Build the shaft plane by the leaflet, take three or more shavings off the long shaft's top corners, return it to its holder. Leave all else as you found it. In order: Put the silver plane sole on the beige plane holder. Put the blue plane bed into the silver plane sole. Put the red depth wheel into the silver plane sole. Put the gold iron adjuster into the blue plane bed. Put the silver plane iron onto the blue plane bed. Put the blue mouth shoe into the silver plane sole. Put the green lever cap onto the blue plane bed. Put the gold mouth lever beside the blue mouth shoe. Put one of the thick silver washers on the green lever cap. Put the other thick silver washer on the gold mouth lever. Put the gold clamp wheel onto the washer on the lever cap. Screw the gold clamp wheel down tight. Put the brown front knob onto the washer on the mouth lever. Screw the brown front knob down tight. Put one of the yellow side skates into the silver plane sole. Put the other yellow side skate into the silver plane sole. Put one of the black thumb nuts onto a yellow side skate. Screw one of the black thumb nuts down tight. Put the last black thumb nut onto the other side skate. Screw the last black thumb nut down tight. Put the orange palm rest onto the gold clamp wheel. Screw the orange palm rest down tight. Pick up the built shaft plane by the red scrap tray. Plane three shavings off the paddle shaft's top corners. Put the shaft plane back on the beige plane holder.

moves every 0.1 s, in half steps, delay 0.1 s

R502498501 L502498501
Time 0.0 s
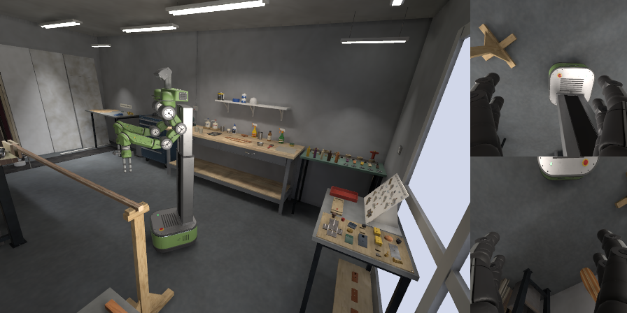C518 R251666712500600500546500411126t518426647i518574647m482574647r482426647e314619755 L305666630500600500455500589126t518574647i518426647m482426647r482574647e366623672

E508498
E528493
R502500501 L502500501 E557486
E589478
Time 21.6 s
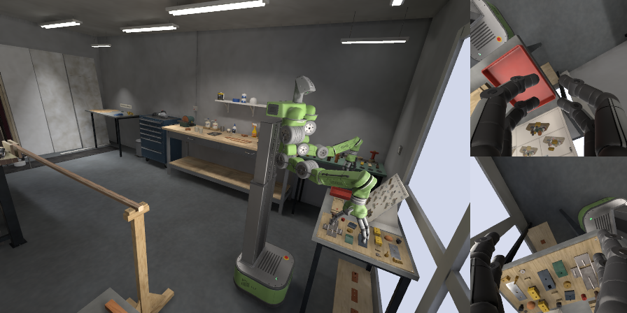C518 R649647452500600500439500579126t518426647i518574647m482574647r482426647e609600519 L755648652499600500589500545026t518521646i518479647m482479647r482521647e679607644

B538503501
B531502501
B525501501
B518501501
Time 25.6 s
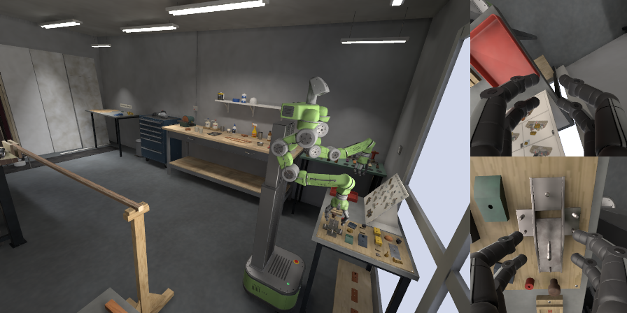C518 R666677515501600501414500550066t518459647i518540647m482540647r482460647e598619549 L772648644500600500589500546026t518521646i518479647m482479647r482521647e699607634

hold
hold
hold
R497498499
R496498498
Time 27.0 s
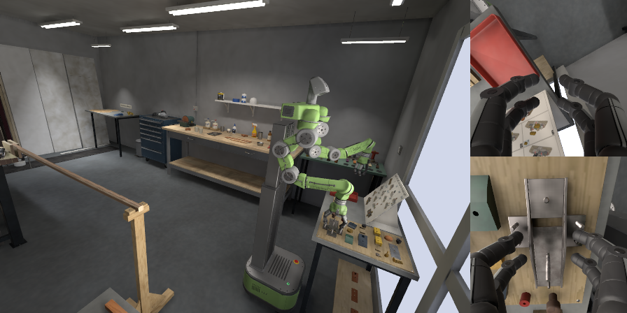C518 R666685514499600501413499549066t518459647i518540647m482540647r482460647e598623549 L772648644500600500589500546026t518521646i518479647m482479647r482521647e699607634

hold
Ri500501500
Rt500503500i500497500m500497500r500503500
Rt500508500i500492500m500492500r500508500
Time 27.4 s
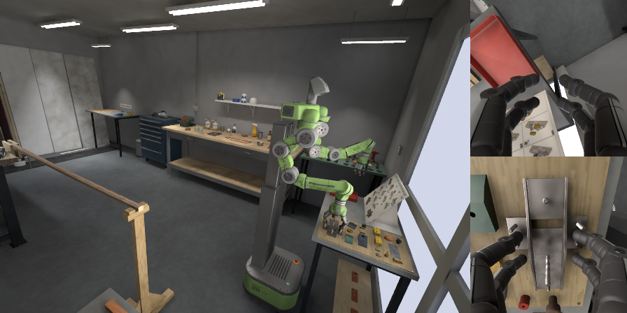C518 R666686514499600501413499549066t518459647i518541647m482540647r482460647e598623550 L772648644500600500589500546026t518521646i518479647m482479647r482521647e699607634

Rt500512500i500488500m500488500r500512500
Rt500505500i500496500m500497500r500503500
Rt500509498i500486497m500486497r500514497
Rt500521493i500469489m500468488r500532488
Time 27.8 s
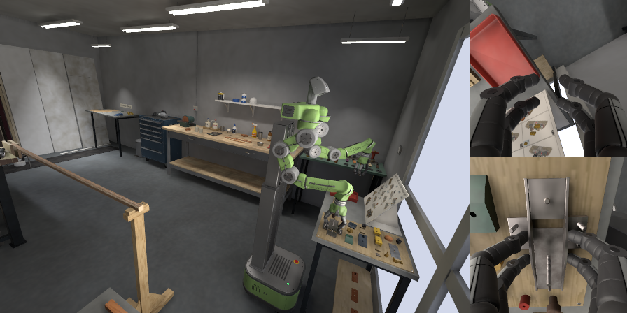C518 R666686514499600500413499549050t518467647i518533647m482533647r482466647e598623550 L772648644499600500589500546026t518521646i518479647m482479647r482521647e699607634

Rt500534486i500453477m500453476r500548476
Rt500535485i500453476m500452475r500549475
R500496500t500534486m500453476r500548476
R500482500
R499466503
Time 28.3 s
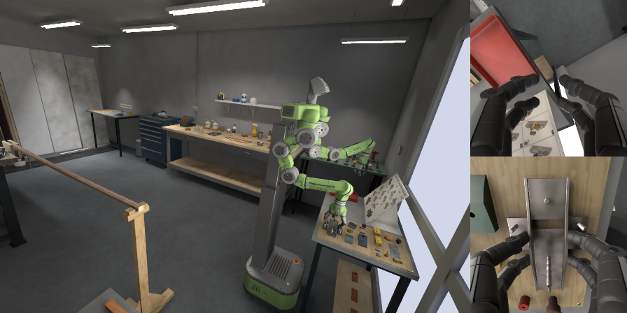C518 R666686514499600500413499549045t518470645i518531646m482530646r482469646e598623549 L772648644500600500589500546026t518521646i518479647m482479647r482521647e699607634

R509456520
R524452542
R539464563
R546484580
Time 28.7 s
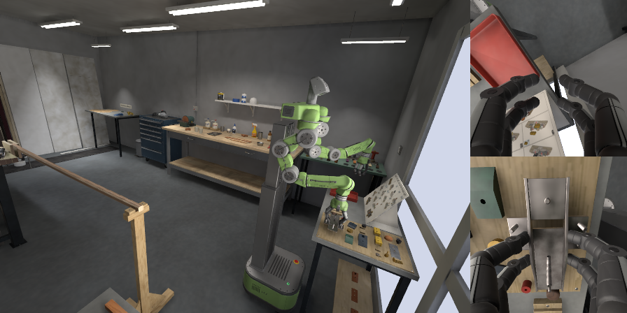C518 R669678519500600500413500550045t518470645i518531646m482530646r482469646e598621548 L772648644500600500589500546026t518521646i518479647m482479647r482521647e699607634

R551494589500500500500
R552494588
R551494589
R551494589
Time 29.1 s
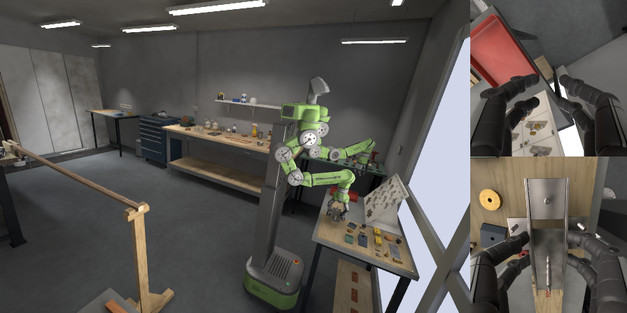C518 R680677537499600499413500550045t518470645i518531646m482530646r482469646e604623543 L772648644500600500589500546026t518521646i518479647m482479647r482521647e699607634

R551494589
R551492589
R551492589
R551492586
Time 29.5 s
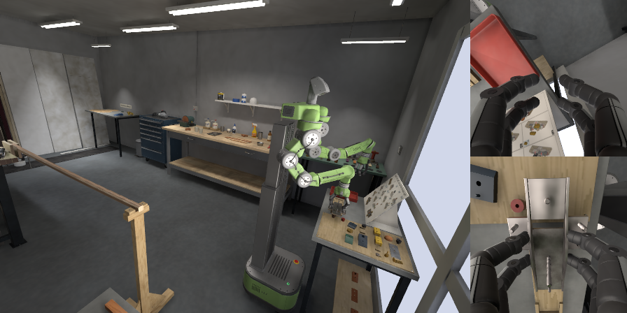C518 R691676557499600499413499550045t518470645i518531646m482530646r482469646e617624544 L772648644500600500589500546026t518521646i518479647m482479647r482521647e699607634

R551492586
R548494583
R536502562
R521510536
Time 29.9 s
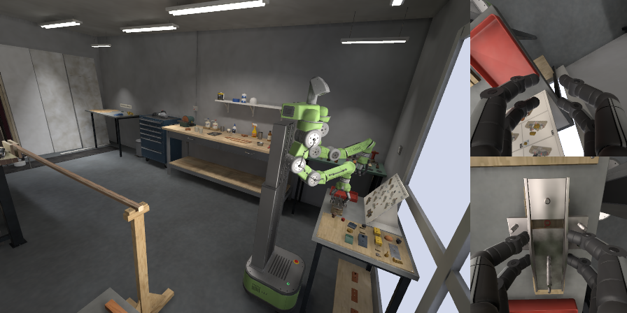C518 R703676576499600499413499549045t518470645i518531646m482530646r482469646e631624550 L773648644500600500589500546026t518521646i518479647m482479647r482521647e699607634

R509508516
hold
hold
hold
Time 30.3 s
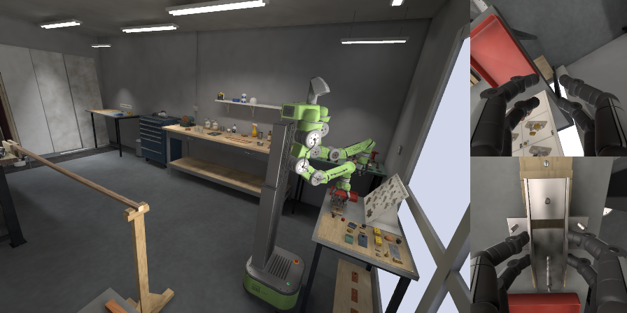C518 R706678581499600500413499550045t518470645i518531646m482530646r482469646e635624553 L773648644500600500589500546026t518521646i518479647m482479647r482521647e699607634

R497504499
R497512499500500500500
R497514499
R497512499500500500500
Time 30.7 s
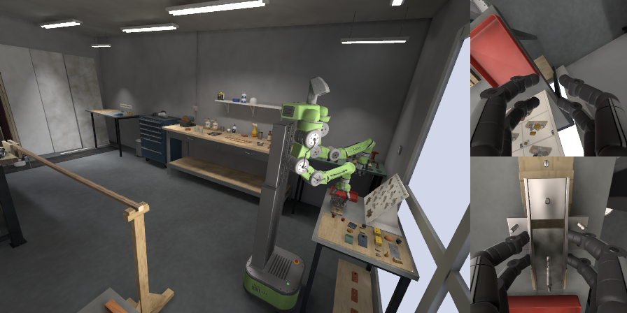C518 R706680581499600500413499549045t518470645i518531646m482530646r482469646e635625552 L773648644499600500589500546026t518521646i518479647m482479647r482521647e699607634

R496512498
R497510499
R497504499
hold
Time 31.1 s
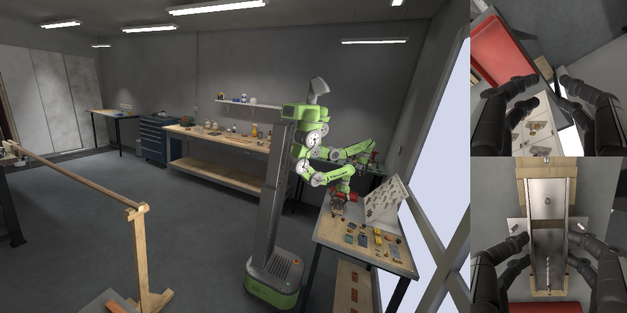C518 R706684581499600500413499549045t518470645i518531646m482530646r482469646e635626552 L773648644500600500589500546026t518521646i518479647m482479647r482521647e699607634

hold
R497498499t500518495i500474492m500474492r500526492
Rt500499500i500499500m500499500r500501500e506508503
Ri500501500m500501500r500499500
Rt500499500i500501500m500501500r500499500
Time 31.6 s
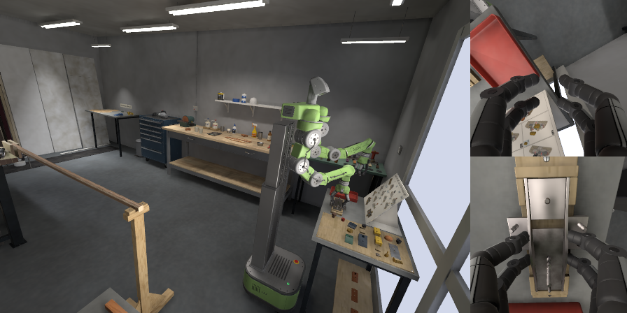C518 R706684581499600500413499549047t518469646i518531646m482531646r482469646e635627552 L772648644500600500589500546026t518521646i518479647m482479647r482521647e699607634

Rt500499500i500501500m500501500r500499500
Rt500498500i500502500m500502500r500498500
Rt500494500i500506500m500506500r500494500
hold
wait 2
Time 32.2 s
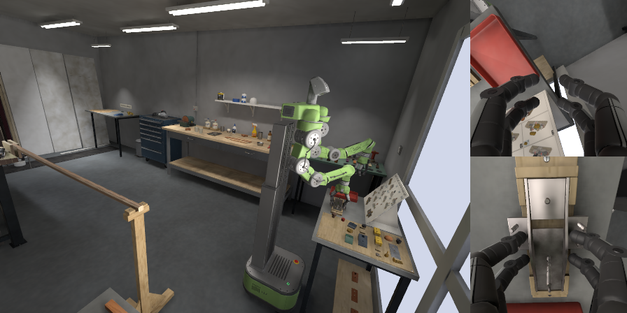C518 R706684581499600500413499549059t518462646i518537646m482537646r482463646e635627552 L772648644500600500589500546026t518521646i518479647m482479647r482521647e699607634

Rt500500501
hold
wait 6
R496484498
R497458495t500499500
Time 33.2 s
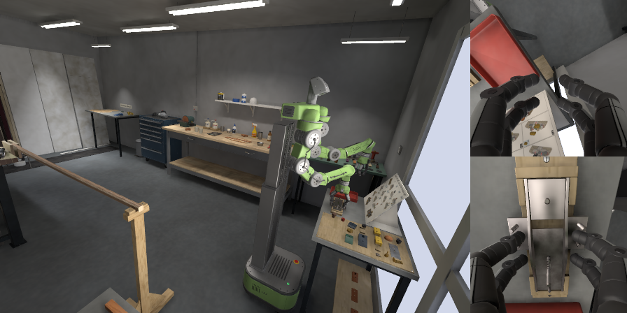C518 R706684581499600500413499549062t518461647i518539646m482539646r482461646e635627552 L772648644500600500589500546026t518521646i518479647m482479647r482521647e699607634

R496450472
R492468433503500498500
R491488404505500497500t500501500
R489500393505500497500t500501500
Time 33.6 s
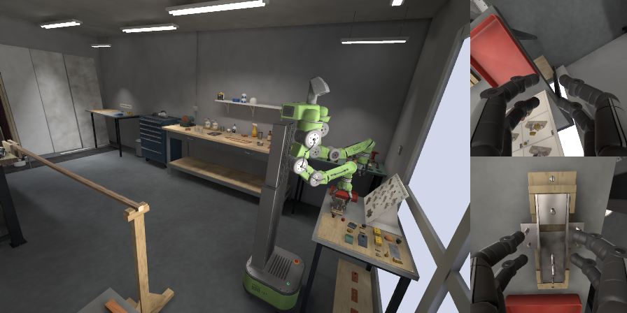C518 R705676574500600501413500549062t518461647i518539646m482539646r482461646e632625550 L773648644499600500589501546026t518521646i518479647m482479647r482521647e699607634

R489504391505500497500
R490506393503500498500
R489506393502500496500
R489504393502500496500
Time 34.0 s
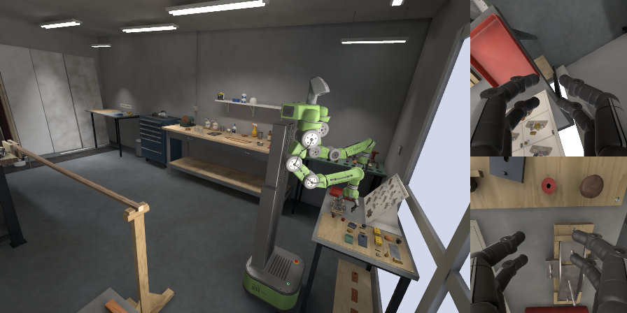C518 R703677550502600506413499549062t518461647i518539646m482539646r482461646e626626544 L772648644500600500589500546026t518521646i518479647m482479647r482521647e699607634

R490504393503500498500
R490506390505500497500
R490506390504502495500
R489506391502502496500
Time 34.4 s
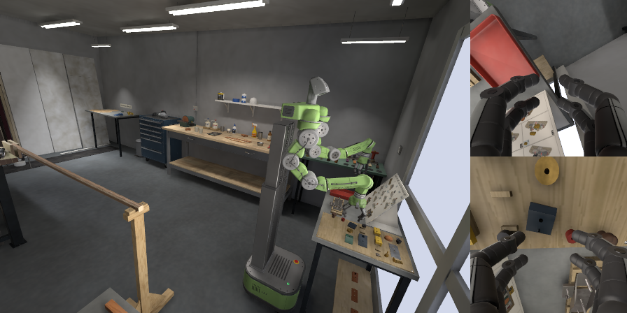C518 R702678527505599510413499549062t518461647i518539646m482539646r482461646e625626539 L772648644500600500589501546026t518521646i518479647m482479647r482521647e699607634

R490504393502500496500
R490506393502500496500
R490506406502500496500
R492504426502500499500
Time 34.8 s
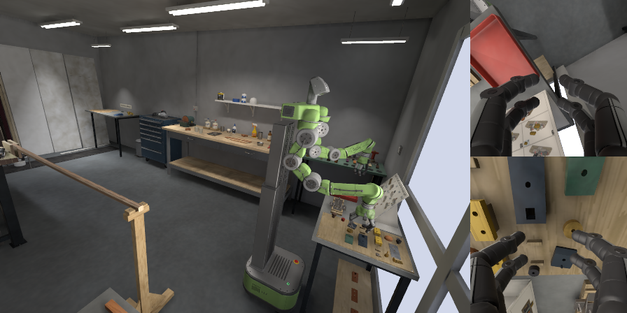C518 R700679503508599514413500550062t518461647i518539646m482539646r482461646e628625533 L772648644500600500589500546026t518521646i518479647m482479647r482521647e699607634

R494502453502500499500
R495500480
hold
hold
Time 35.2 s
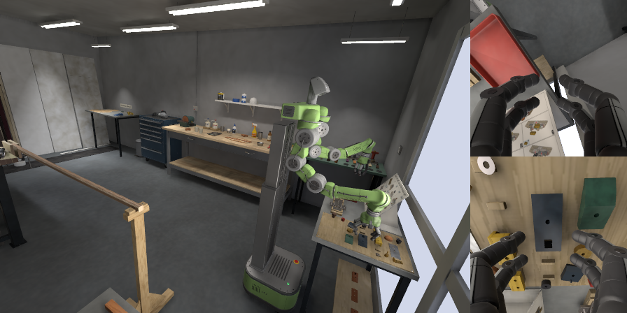C518 R699680492508598516413499550062t518461647i518539646m482539646r482461646e631624528 L772648644500600500589500546026t518521646i518479647m482479647r482521647e699607634

hold
hold
hold
R501500502
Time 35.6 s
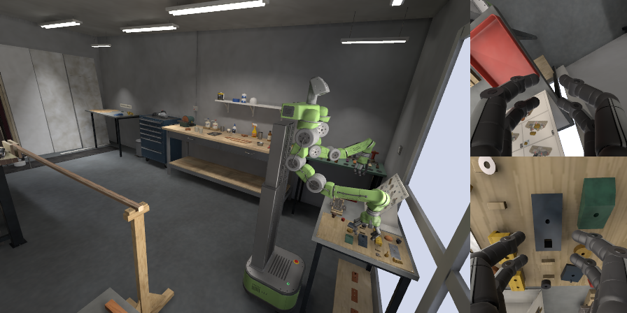C518 R699680492508598515413500550062t518461647i518539646m482539646r482461646e631624528 L772648644500600500589500546026t518521646i518479647m482479647r482521647e699607634

hold
R498500501
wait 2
R497514499t500503500i500497501m500497501r500503501
R497528499t500504499i500494500m500494500r500506500
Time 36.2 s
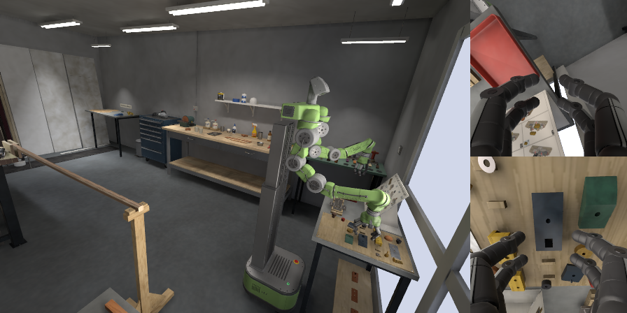C518 R699680492508598515413500550062t518461647i518539646m482539646r482461646e631624528 L772648644500600500589500546026t518521646i518479647m482479647r482521647e699607634

R498530501t500516497i500478496m500478496r500522496
R498522501t500501500i500498500m500498500r500502500
R496512500t500498501
Rt500493502i500509502m500508502r500492502
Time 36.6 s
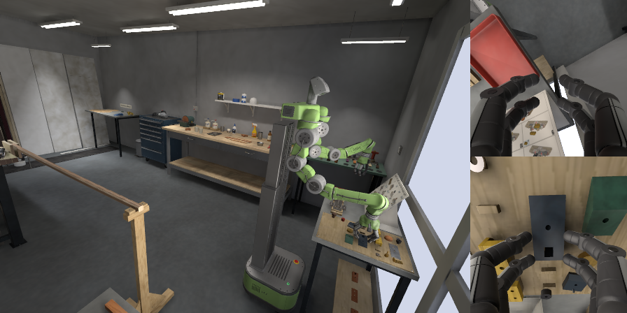C518 R700686492508598515413500550040t518471645i518527645m482528645r482472645e631626528 L772648644500600500589500546026t518521646i518479647m482479647r482521647e699607634

Ri500504501
Rt500499500m500502500r500499500
Rt500504500i500497500m500497500r500503500
Rt500509500i500491500m500491500r500509500
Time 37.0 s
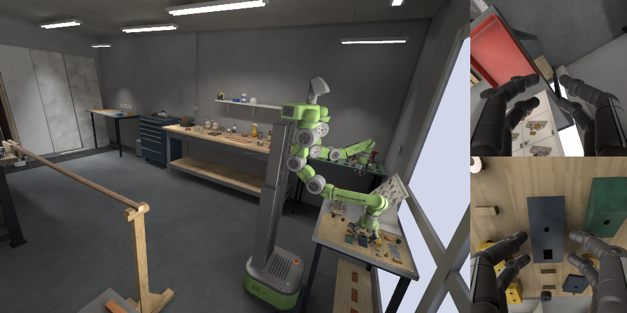C518 R699687492508598515413500550055t518465647i518535647m482535647r482465647e631626528 L772648644500600500589500546026t518521646i518479647m482479647r482521647e699607634

Rt500503500i500498500m500498500r500502500
Rt500511497i500484496m500485496r500516496
R498500501t500522492i500468488m500469488r500532488
Rt500535484i500453475m500453475r500547475
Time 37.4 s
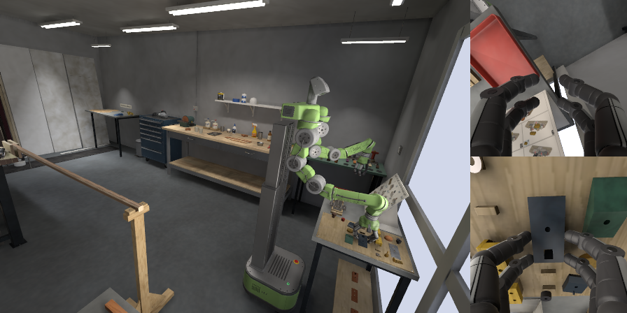C518 R699687492508598515413500550039t518472646i518527646m482528646r482472646e631626528 L772648644500600500589500546026t518521646i518479647m482479647r482521647e699607634

R498496501t500535483i500453474m500453474r500547474
R497482499
R499468503t500534484m500454475
R503462529
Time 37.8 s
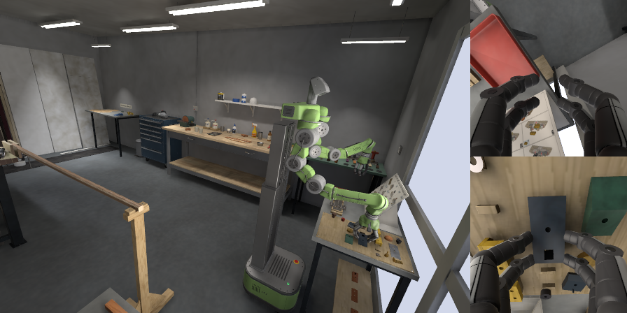C518 R699685492509598515413500550036t518474645i518526645m482526645r482474645e631626528 L772648644500600500589500546026t518521646i518479647m482479647r482521647e699607634

R505462557
R507468581
R511478595
R511484600500500500500
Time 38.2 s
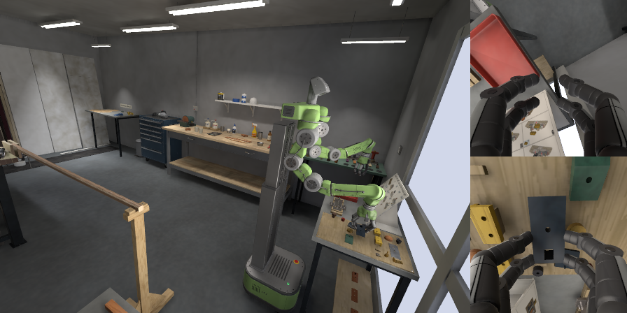C518 R701678506509599515413500550036t518474645i518526645m482526645r482474645e629625532 L772648644500600500589500546026t518521646i518479647m482479647r482521647e699607634

R511484600
R511484600
R510482598
R510484598
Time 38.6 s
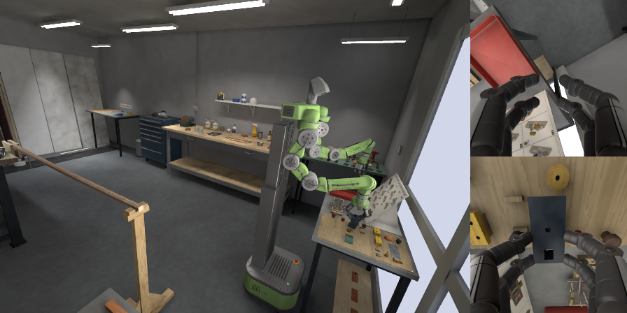C518 R704675528508599514413500550036t518474645i518526645m482526645r482474645e625626538 L772648644499600500589500546026t518521646i518479647m482479647r482521647e699607634

R511484600
R511482600
R511482600
R510482598
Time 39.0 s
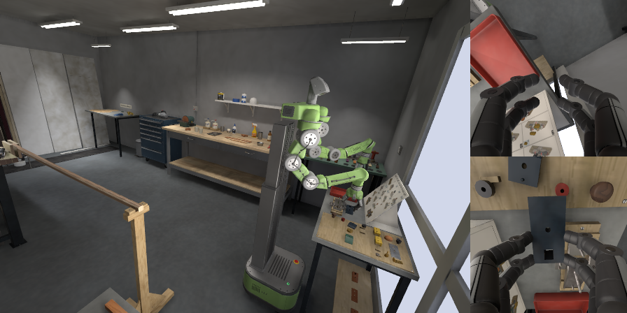C518 R707672550508599514413500550036t518474645i518526645m482526645r482474645e626627542 L772648644500600500589500546026t518521646i518479647m482479647r482521647e699607634

R510482598
R512482597
R511484600
R510482598
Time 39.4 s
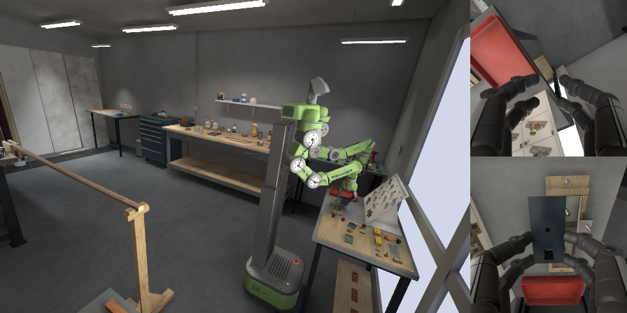C518 R710669572508599514413500550036t518474645i518526645m482526645r482474645e630626547 L772648644500600500589500546026t518521646i518479647m482479647r482521647e699607634

R510484594
R508494569
R503508542
R501506518
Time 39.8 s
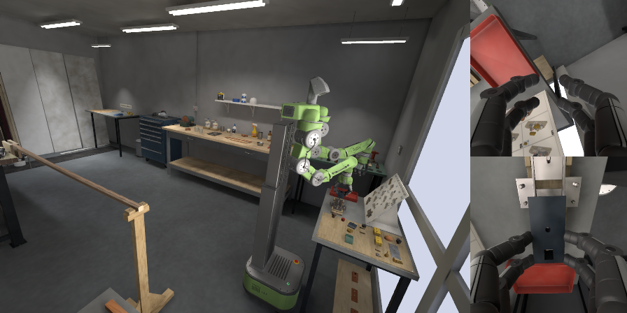C518 R712668590508599514413500550036t518474645i518526645m482526645r482474645e637625553 L773648644500600500589500546026t518521646i518479647m482479647r482521647e699607634

hold
hold
hold
R497498499
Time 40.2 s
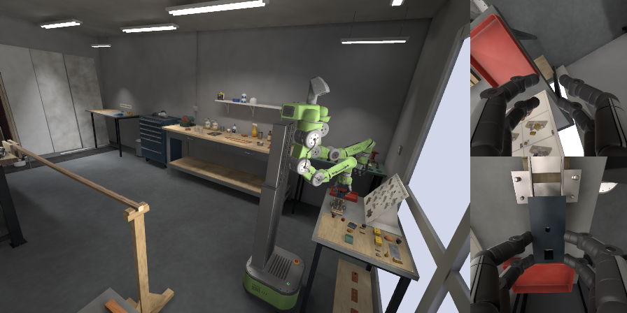C518 R712668592509598515413500550036t518474645i518526645m482526645r482474645e637626554 L772648644500600500589500546026t518521646i518479647m482479647r482521647e699607634

hold
R497502499
R497510499
R497516499502500499500
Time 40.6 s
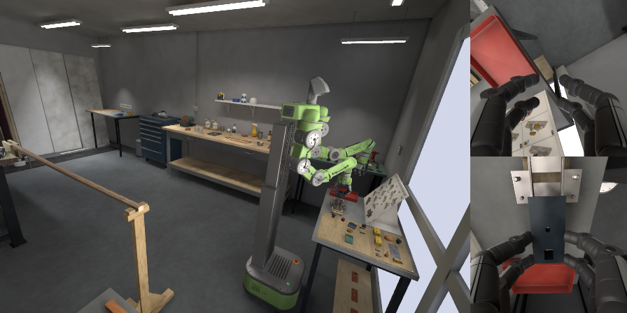C518 R712669592509599515413500550036t518474645i518526645m482526645r482474645e637626554 L773648644499600500589501546026t518521646i518479647m482479647r482521647e699607634

R497516499
R496518498
R497524499
R497530499
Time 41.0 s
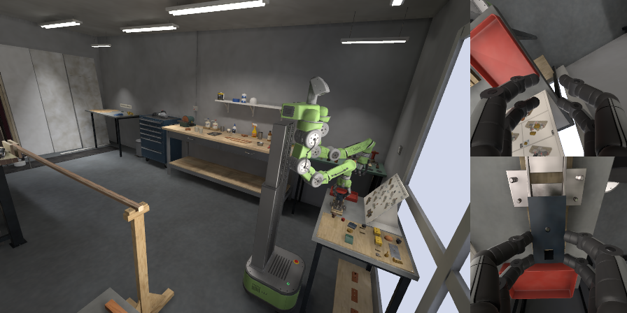C518 R712674592509598516413500550036t518474645i518526645m482526645r482474645e636627553 L772648644500600500589500546026t518521646i518479647m482479647r482521647e699607634

R497532499
R497522499
R497508499
hold
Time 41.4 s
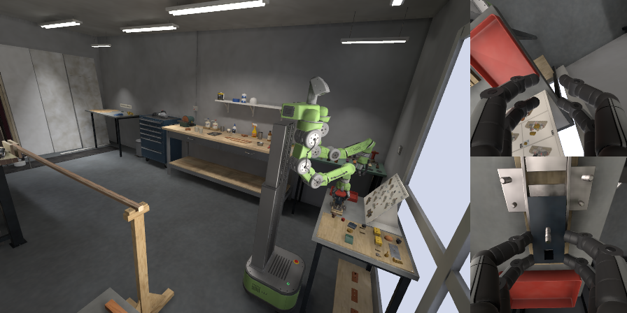C518 R712680592509598516413500550036t518474645i518526645m482526645r482474645e636629553 L773648644499600500589500546026t518521646i518479647m482479647r482521647e699607634

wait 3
R495498499
hold
R496500498
hold
hold
Rt500526490i500463483m500463484r500537483
